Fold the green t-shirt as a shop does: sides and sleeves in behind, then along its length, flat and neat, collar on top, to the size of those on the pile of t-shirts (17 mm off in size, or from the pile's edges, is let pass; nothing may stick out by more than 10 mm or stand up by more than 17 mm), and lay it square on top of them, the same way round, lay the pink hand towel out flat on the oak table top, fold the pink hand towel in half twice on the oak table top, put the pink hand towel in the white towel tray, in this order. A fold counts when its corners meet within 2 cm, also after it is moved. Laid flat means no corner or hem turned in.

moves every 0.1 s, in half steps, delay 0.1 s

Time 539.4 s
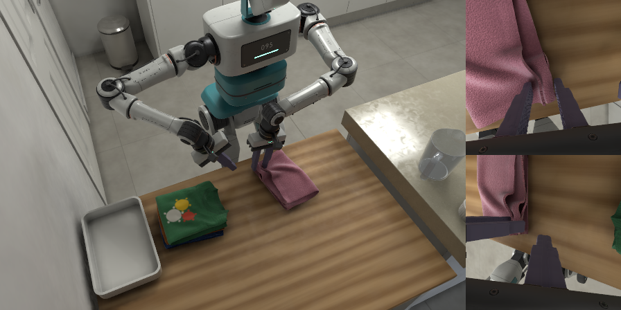C551 R493770451549586514420550467000e394702477 L516781459486599494409485461035e588705505

L494498499
hold
hold
hold
L503488499
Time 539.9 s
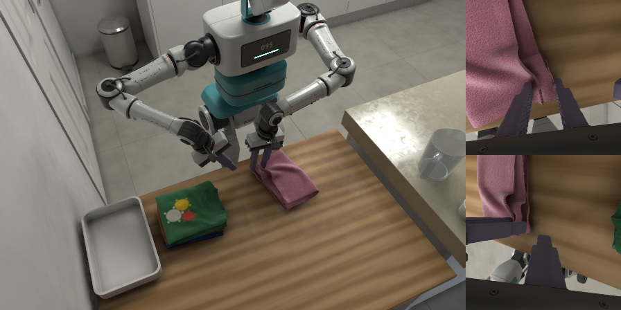C551 R493770451549586514420550467000e394702477 L515781459486599494409485461035e587705504

L504474500
L513460505
L524452511
L533446515
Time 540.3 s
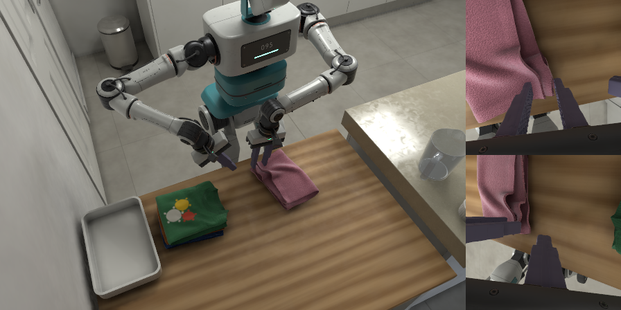C551 R493770451549586514420550467000e394702477 L516776459486599493409484461035e588702505

L538446518
R504502500500498500500 L547452523498500499500
R506502501501498498510 L552458526496502500500
R511502501500498496507 L555466528494502499500
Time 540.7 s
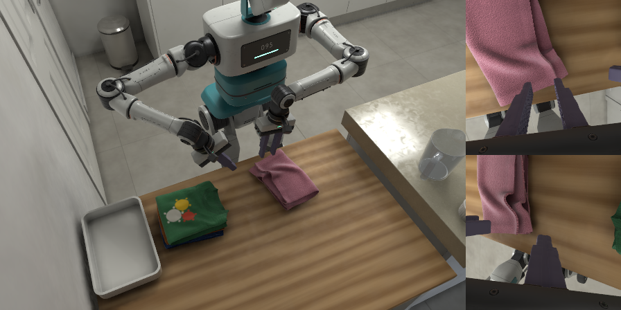C551 R493770451549586515421551466000e395703476 L524765463486599492409484462035e598696508

R511504501498496495509 L556470531492502498500
R512506502500496496500 L557472533491502500500
R512504502500496496510 L560474533491500500497
R512504502498498495500 L560474533492500498500
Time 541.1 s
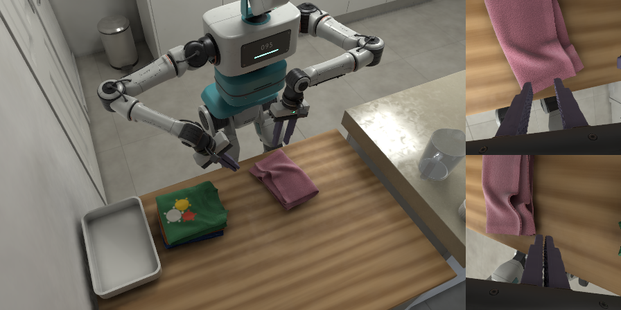C551 R496771451551584516423554464010e395705475 L538757471486598485408481464035e615692520

R511504504498498495503 L560474533492502498500
R510504503500496496500 L559474534492502498500
R512504502500496496500 L560476533494502499496
R511504501500498496500 L560478533494502499500
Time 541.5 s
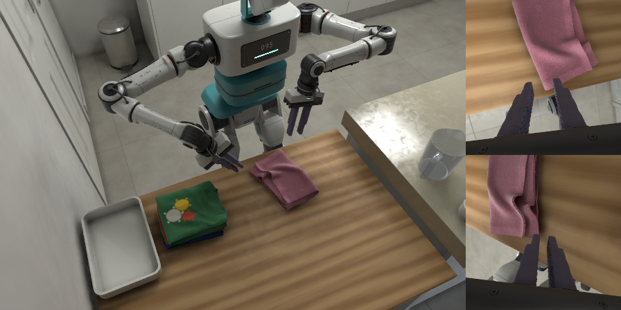C551 R498771452554583517426556462013e396705475 L550752477487597479408480466032e624690529

R510504503500498496504 L561480534494500499500
R510502503500498496500 L562480532492500498500
R509502500500498496500 L561482531492502498500
R509502500500498496500 L559484530494502499500
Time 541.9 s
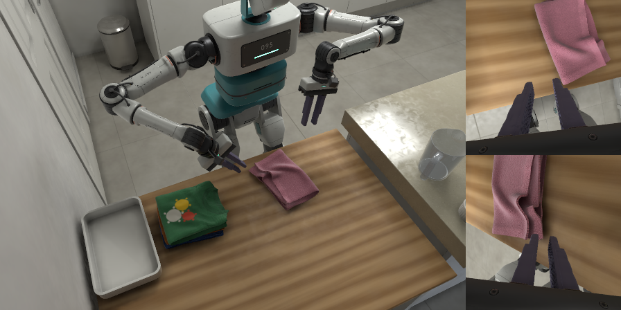C551 R500772452556581518429558461017e396706475 L563747484487595473408479468031e634690545

R508504502500498496503 L554484527496500500500
R506502501 L540488522496500498500
R504502500501498498500 L528492515e509494537
L514494508
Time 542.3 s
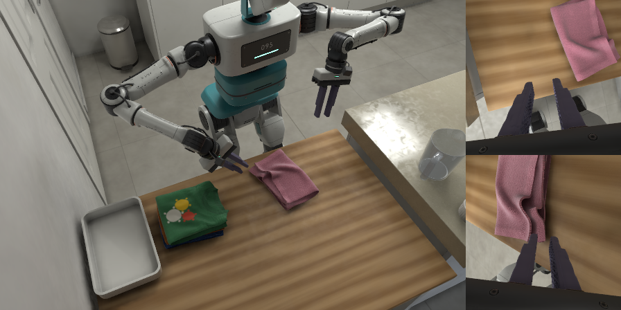C551 R502773452558579519431561461020e397707474 L574744490487594469407478470031e639691560

L504498502500500500500
hold
hold
R502502501498500504500
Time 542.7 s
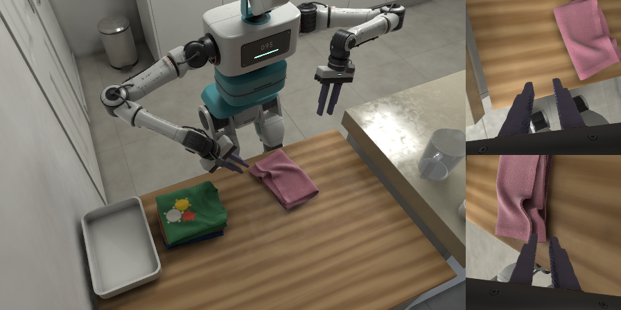C551 R502773452559579520432561460020e397708474 L576743491488594469407478470031e640690562

R505504503495498509500
R508506502492496514500
R510508503491494516500
R511512504491494520500
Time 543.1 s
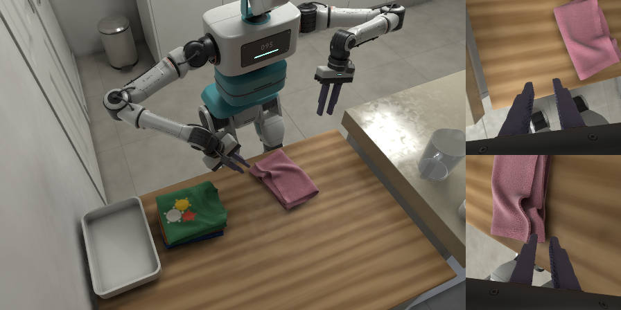C551 R503774453552584517428554456020e399710472 L576743491488594469407478470031e640690562

R512512502490492522500
R512512502489492521500e541522466
R512512502489494521500
R511512504490494522500
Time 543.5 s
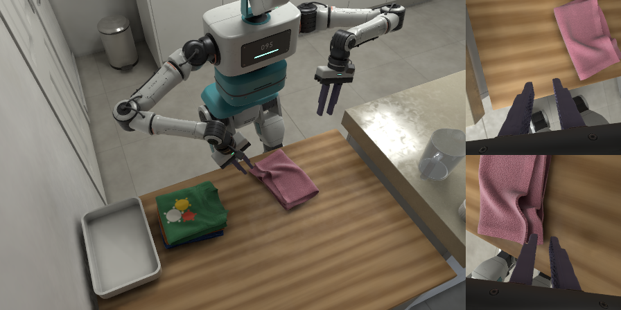C551 R506777453538592513423539449020e407716465 L576743491488594469407478470031e640690562

R512512502490494522503
R512510502488494523500
R511512504488492523500
R510516503491492520500
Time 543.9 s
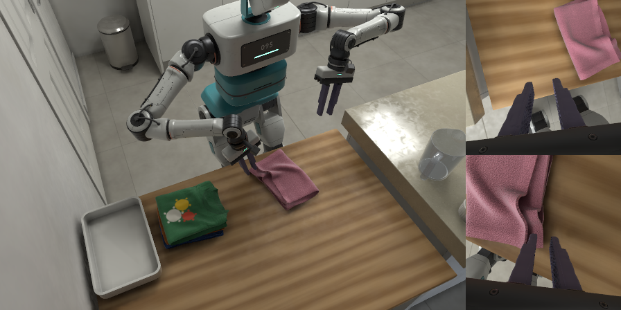C551 R509779454521598506421521443023e419721458 L576743491488594469407478470031e640690562

R508520502492494519500
R507520504492494514500
R506520506494496511500
R504518502496498507500
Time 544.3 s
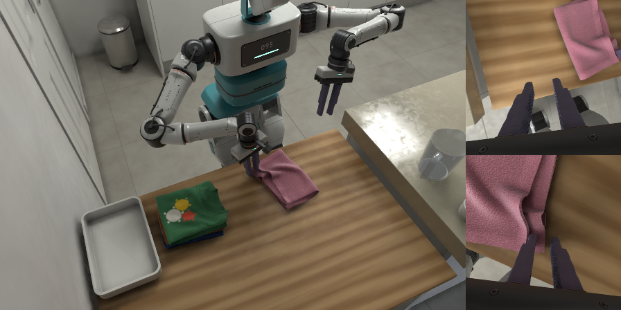C551 R511784455507600501422506438023e431725453 L576743491488594469407478470031e640690562

R502514501499498502497
R501508503500500500500
R503504504500500500493
R503502504
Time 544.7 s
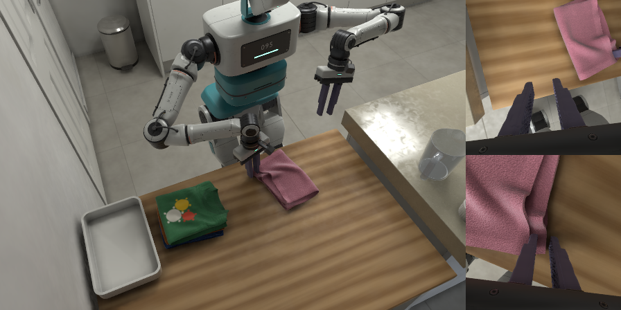C551 R511786455506600500422505437016e432726453 L576743491488594469407478470031e640690562

R503500504500500500496
R504500505
R505500503500500500497
R504500502
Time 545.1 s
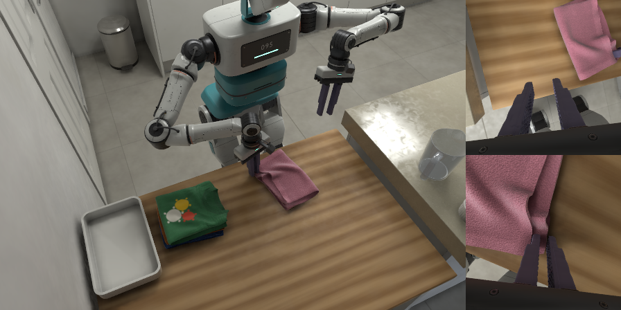C551 R512785456506600500422505437008e433726453 L576743491488594469407478470031e640690562

R504502502500500500495
R503502504
R503500504
hold
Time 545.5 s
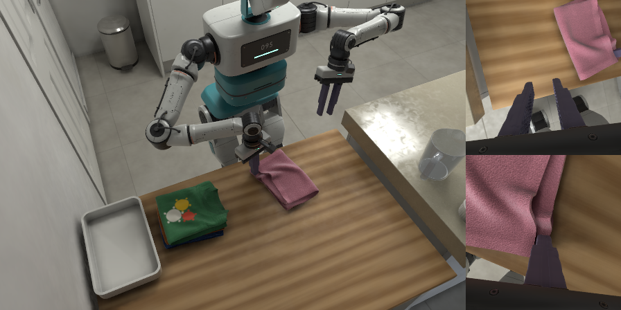C551 R512785456506600500422505437000e433726453 L576743491488594469407478470031e640690562

hold
hold
R499496497504500493508
R497492496507500488520
R492492493507500483500
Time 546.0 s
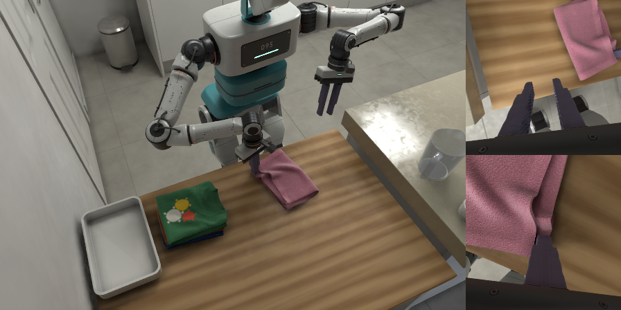C551 R513785456508600501422507437000e432726453 L576743491488594469407478470031e640690562

R490494493508500481525
R492498493507500483500
R497502496504500489500
R498508499503500495500
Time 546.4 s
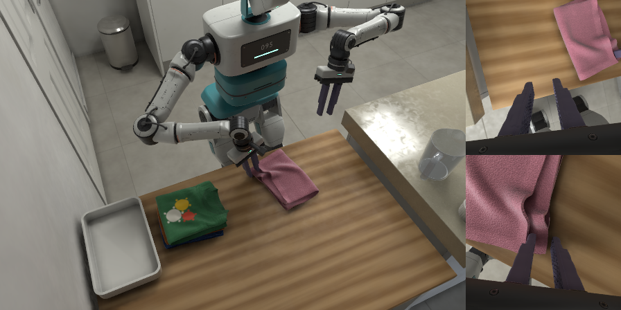C551 R511784455521598507424520438025e422724457 L576743491488594469407478470031e640690562

R500512500
R500512500
R500508500500500500496
R502502501
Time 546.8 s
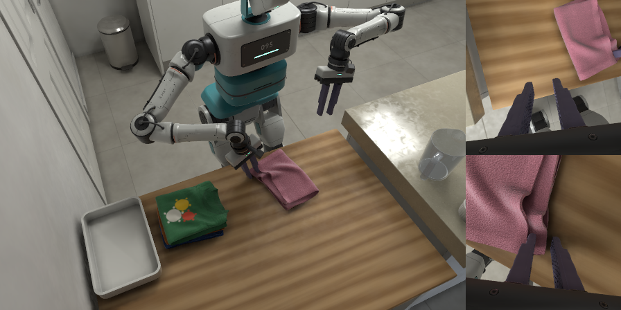C551 R511786455523597508425523438025e421724458 L576743491488594469407478470031e640690562

R504500502500500500492
R503500504
R503500504500500500496
R503500504
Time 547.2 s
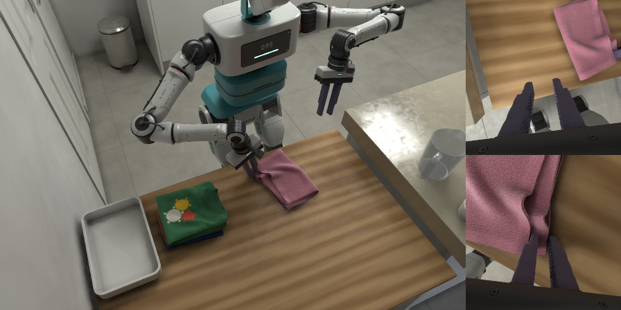C551 R511786455523597508425523438017e421724458 L576743491488594469407478470031e640690562

R505500503500500500496
R505500503
R504500502500500500495
R504498502500500500495
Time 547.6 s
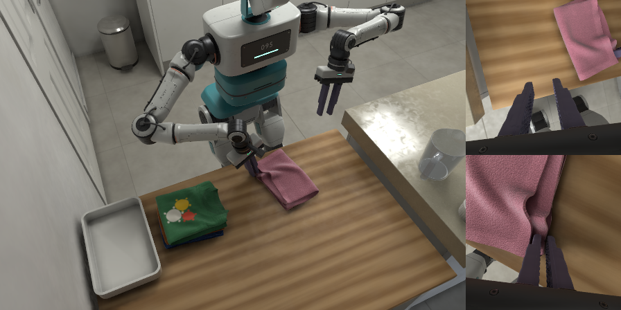C551 R512786456523597508425523438009e422725458 L576743491488594469407478470031e640690562

R501502503
hold
hold
R499500502501500498490
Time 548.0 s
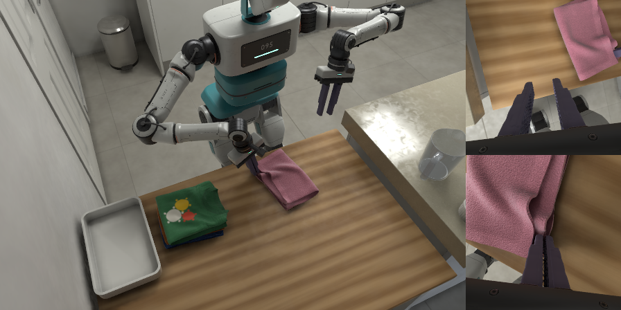C551 R513785456523597508425523438003e422725457 L576743491488594469407478470031e640690562

R499496502502502496500
R497494501504502493500
R497490501506502489500
R500486504508502486500
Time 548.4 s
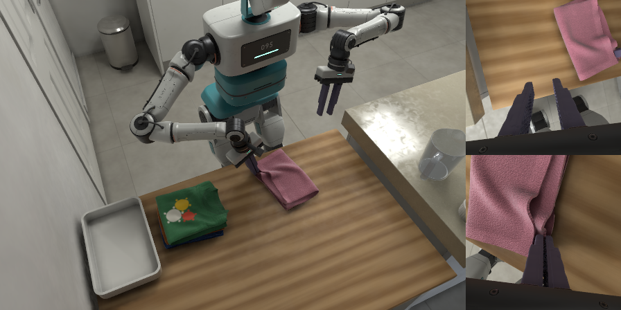C551 R513784457527596510425527440003e420724458 L576743491488594469407478470031e640690562

R502486505509502484500
R503488506508502481500
R505490507508502481500
R504496509511502481500
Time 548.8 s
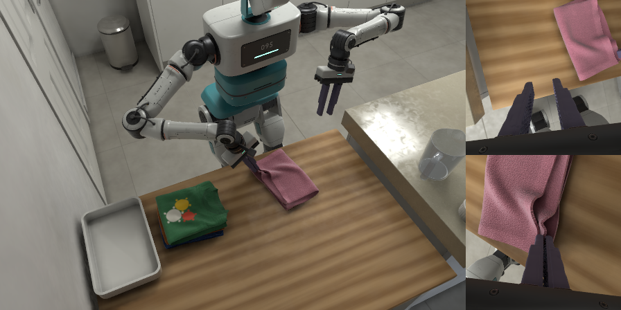C551 R513781458539591514428540442003e414722462 L576743491488594469407478470031e640690562

R504500509511502481500
R503504506511502481500
R503506504509502480500
R502508501508502481500
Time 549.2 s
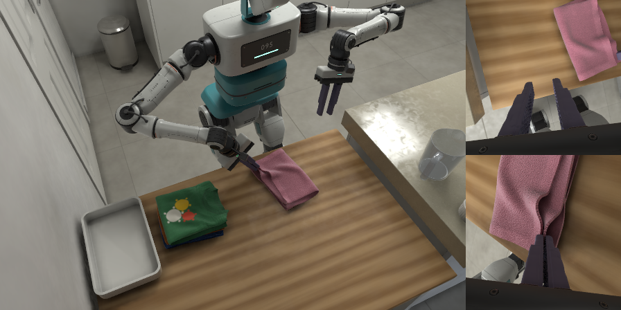C551 R514781460551583520434554447003e408720466 L576743491488594469407478470031e640690562

R500508500508502486500
R500508500505502491500
R498506499501500494500
hold
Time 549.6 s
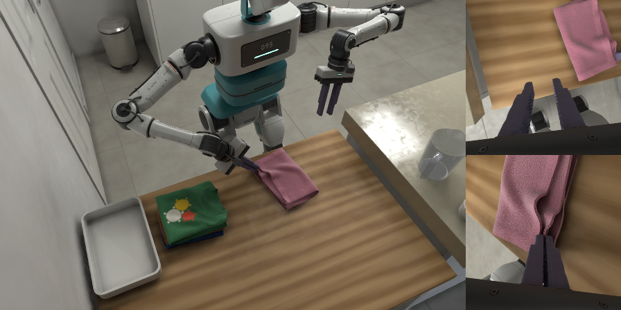C551 R514783460560577523439562450003e404719469 L576743491488594469407478470031e640690562

hold
hold
R504498502502500501510
R506496506503500499516
R505496503501500498500
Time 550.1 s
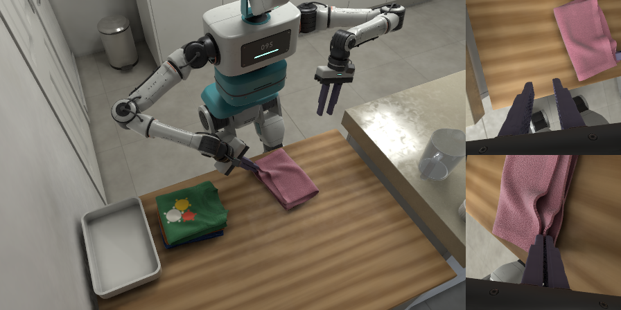C551 R514783460560577523439562450003e404719469 L576743491488594469407478470031e640690562

R502496501
R496496498
R490498493
R487498491
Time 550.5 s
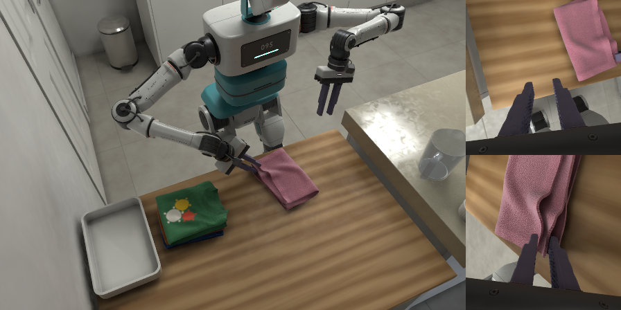C551 R514782460560576523440562450019e404719469 L576743491488594469407478470031e640690562

R485496490
R487490491
R490484493499500502500
R495486497497500505500
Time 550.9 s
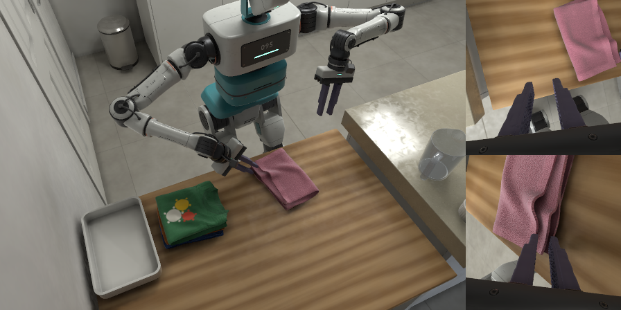C551 R511781458560576523440563450019e402717470 L576743491488594469407478470031e640690562

R500490500497500510503
R506490506494500515500
R508488507491500520500
R508486507489500524500
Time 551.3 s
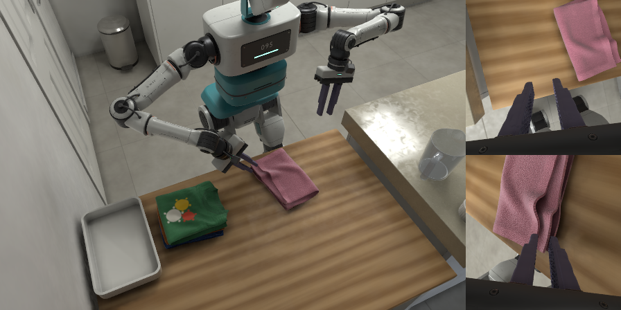C551 R511778458555581521436557449019e404717469 L576743491488594469407478470031e640690562

R511486506490500526500
R511492506489500528500
R511498506489500528500
R511500506487500527500e568510459
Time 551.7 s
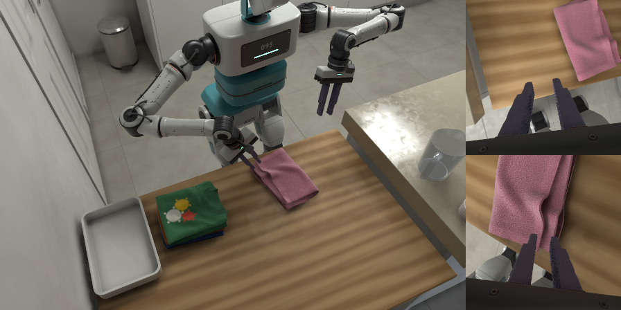C551 R513776459538592514426539445022e414721461 L576743491488594469407478470031e640690562

R511500506487500527503
R511500506490500526500
R509500505492500523500
R507500504493500517500
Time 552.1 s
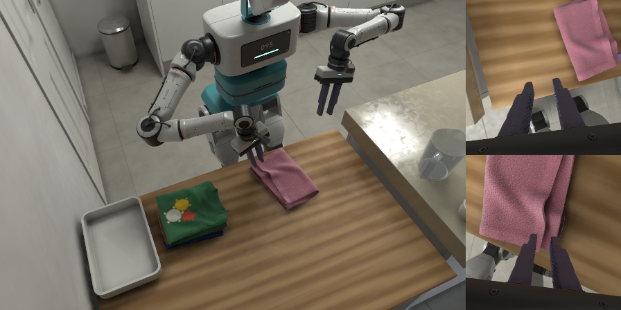C551 R516776460516599505420516442025e433723452 L576743491488594469407478470031e640690562

R505500503493500512500
hold
hold
hold
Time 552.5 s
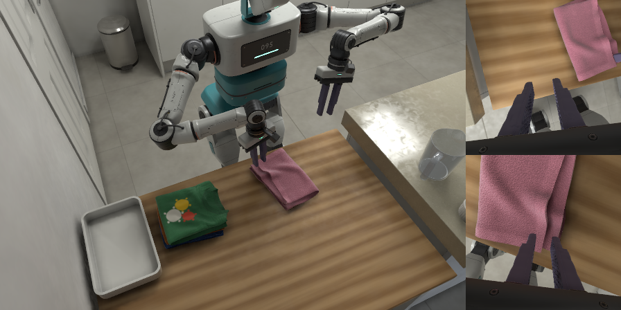C551 R517775461509600501419508442025e438723450 L576743491488594469407478470031e640690562

hold
R499504502
R500510504
R500514504502502501500
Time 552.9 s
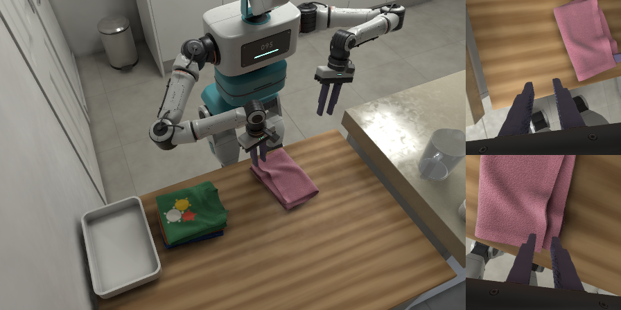C551 R517776461509600501419508442025e437723450 L576743491488594469407478470031e640690562

R502518505502504501500
R501522507500506500500
R501522507500506500500
R502522505500504500500
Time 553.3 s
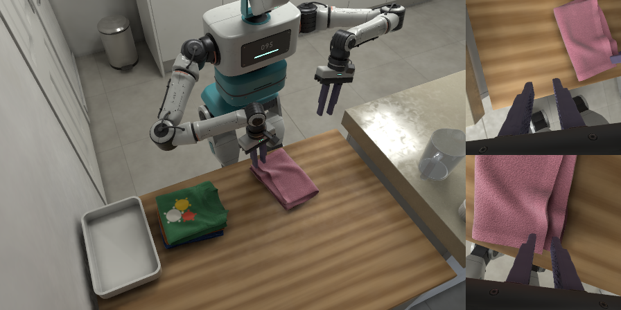C551 R517780462508600502417508444025e437725451 L576743491488594469407478470031e640690562

R501522503
R500516500
R500510500500500500496
R502506501
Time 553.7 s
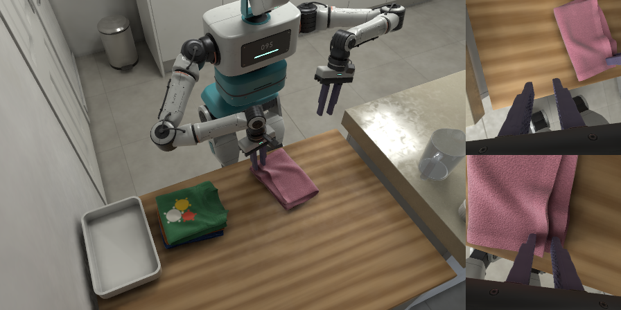C551 R517784463508600502416508446025e437727452 L576743491488594469407478470031e640690562

R504504502500500500492
R504502502
R505500503500500500490
R504500502500500500496
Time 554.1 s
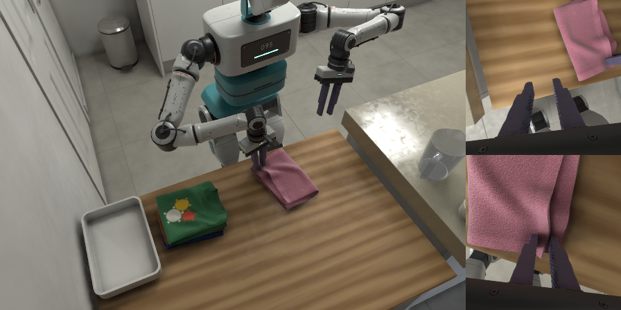C551 R517785463508600502416508446017e438728452 L576743491488594469407478470031e640690562

R504502502500500500495
R503502504
R503502504500500500495
R505500503500500500495
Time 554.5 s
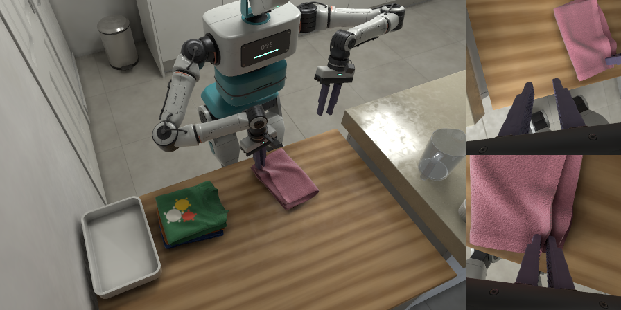C551 R518784464508600502416508446011e439728452 L576743491488594469407478470031e640690562

hold
hold
R501502503
R501502503500500500490
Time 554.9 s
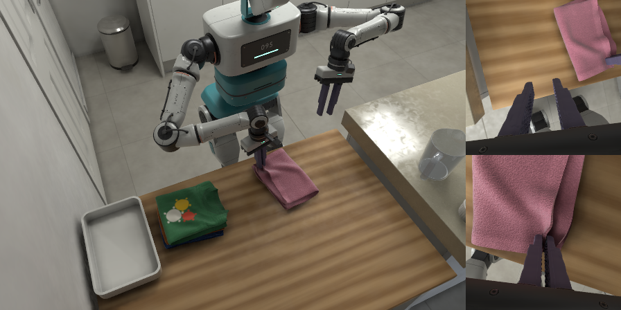C551 R519784464508600502416508446006e439728451 L576743491488594469407478470031e640690562

hold
hold
R500498500503500495500
R498494499505500491500
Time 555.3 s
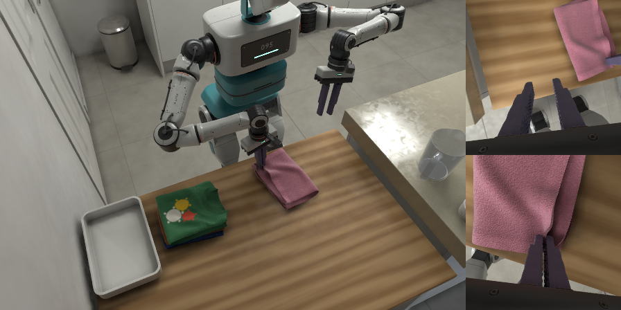C551 R519784464509600502416508446004e439728452 L576743491488594469407478470031e640690562

R498492499503500490500
R498492499503500490500
R501490498506500489500
R501490498505500491500
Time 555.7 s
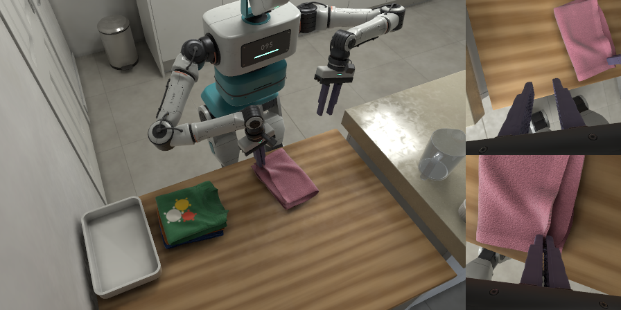C551 R519783464515599504417515446004e434727453 L576743491488594469407478470031e640690562

R499494497503500495500
R500498500
hold
hold
